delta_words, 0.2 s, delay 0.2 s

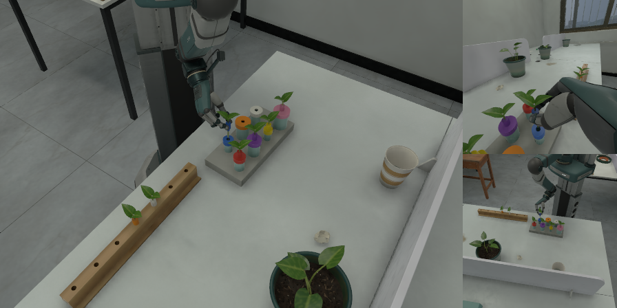R -14 793 790, 67 70 -24, -34 1 -94, 2, tips 15 35 125, 16 59 126, 6 44 67. Base. Camera 938, 0 76 65, 100 0 0

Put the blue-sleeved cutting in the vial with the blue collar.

R right 1 down 20 away 1 tipaway 0 close 1t500507498i501493498m500500500 B500500500
